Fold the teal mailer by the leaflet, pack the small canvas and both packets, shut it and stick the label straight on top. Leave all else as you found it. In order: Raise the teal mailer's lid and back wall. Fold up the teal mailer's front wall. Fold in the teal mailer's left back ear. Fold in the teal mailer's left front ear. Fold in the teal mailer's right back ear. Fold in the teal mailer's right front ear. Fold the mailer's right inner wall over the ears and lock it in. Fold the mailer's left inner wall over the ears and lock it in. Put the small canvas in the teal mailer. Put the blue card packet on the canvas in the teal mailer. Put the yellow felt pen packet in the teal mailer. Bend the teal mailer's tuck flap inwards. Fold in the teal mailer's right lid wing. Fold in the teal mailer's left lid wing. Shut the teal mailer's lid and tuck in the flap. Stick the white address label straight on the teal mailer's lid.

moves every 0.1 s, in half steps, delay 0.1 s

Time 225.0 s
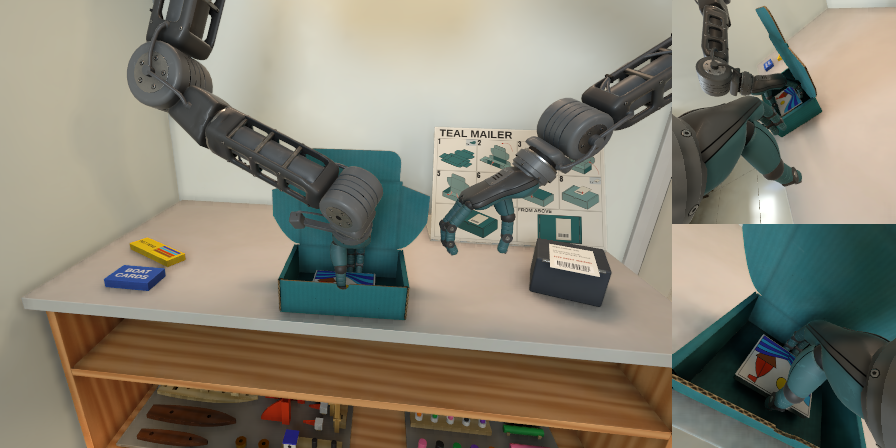C521 R505593408500600499509500600076t515501625i521592626m504592625r487591621e434505414 L561566396500600500600500491070t515496625i521411626m504410626r487410621e655463400

hold
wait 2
Rt499508500i499495500m501497500r500498500
Rt500501500i500499500m500499500r500500501
Rt500498500i500502500m500502500r500502500
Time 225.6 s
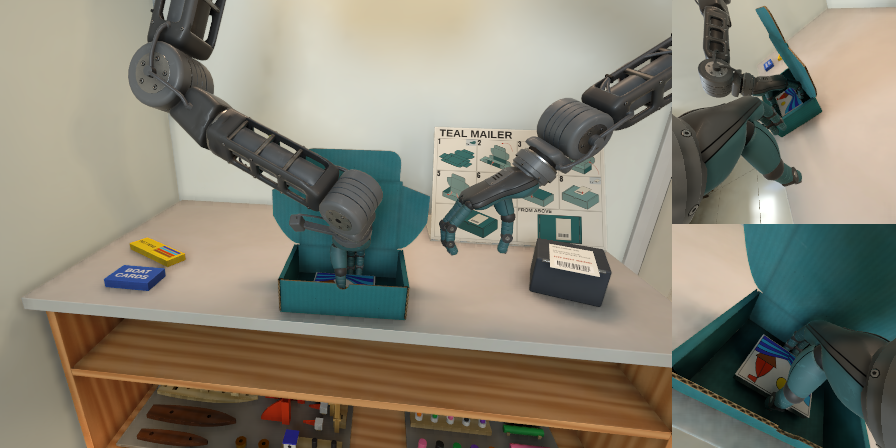C521 R505593408500600499509501600076t515501625i521592626m504592625r487591621e435505414 L561566396500600500600500491070t515496625i521411626m504410626r487410621e655463400

Rt500497500i500505500m500505500r500505500
Rt500494500i500506501m500511500r500511500
Rt500494500i500505501r500509500
Ri500504500m500505500
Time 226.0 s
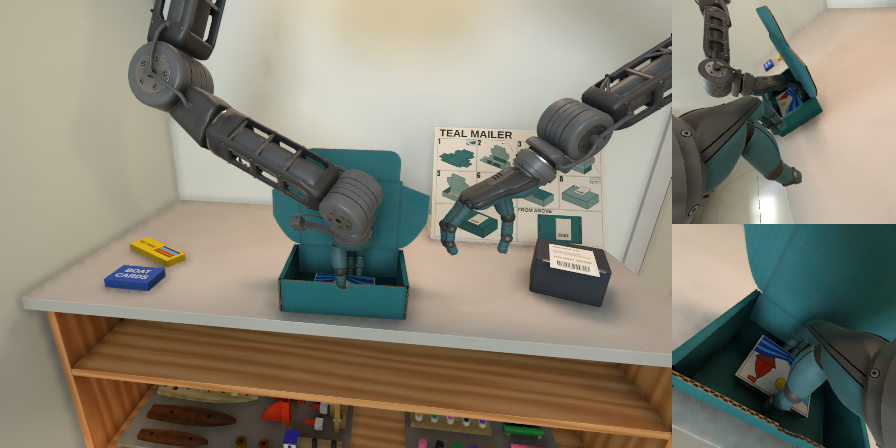C521 R505593408500600499509501600086t515496625i521597626m504597625r487597622e435505414 L561566396500600500600500491070t515496625i521411626m504410626r487410621e655463400

Ri500502499
hold
hold
hold
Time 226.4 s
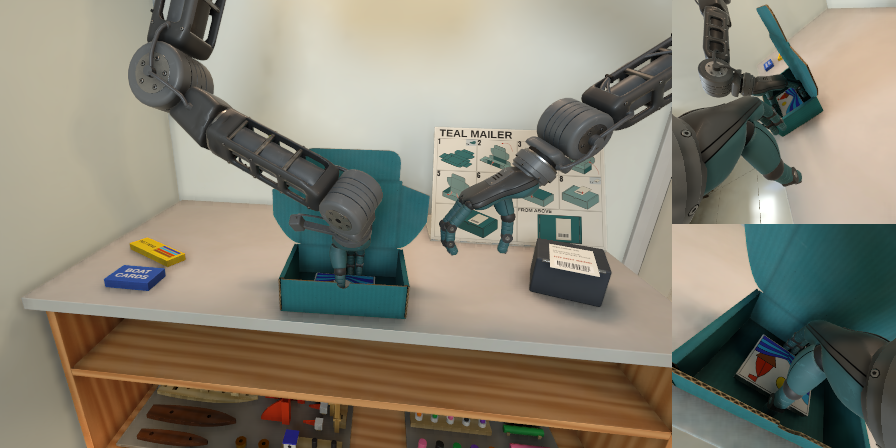C521 R505593408500600499509501600094t515492624i521600626m504602625r487602622e435505414 L561566396500600500600500491070t515496625i521411626m504410626r487410621e655463400

Ri500501500
R502484501
R507458501
R506432500
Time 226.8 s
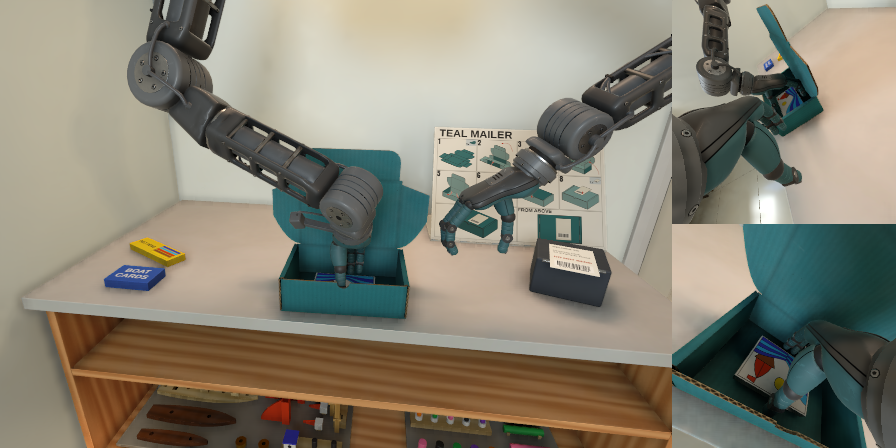C521 R506591408500600499509501600095t515492624i521602625m504602625r487602622e434505414 L561566396500600500600500491070t515496625i521411626m504410626r487410621e655463400

R497414497
R477420490t500503501i500498501r500497500
R451442481t500508502i500495501m500498500
R426466472t500503501i500498501m500499500
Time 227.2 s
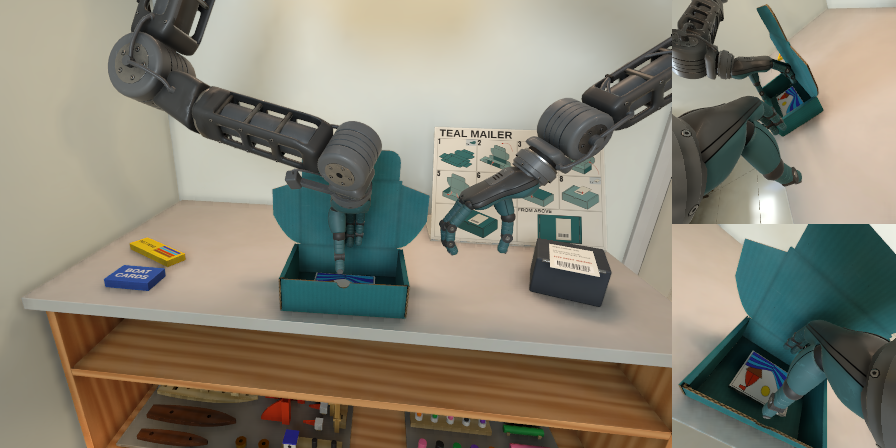C521 R503575407501600499509501600093t515493625i521601626m504602625r487601622e428502414 L561566396500600500600500491070t515496625i521411626m504410626r487410621e655463400

R406480465502502501500t500507501i500497500m500498500
R393490462t500512501i500496500m500496500
R383498461t500514502i500495501
R379504468500502500500t500511501i500497500m500496500
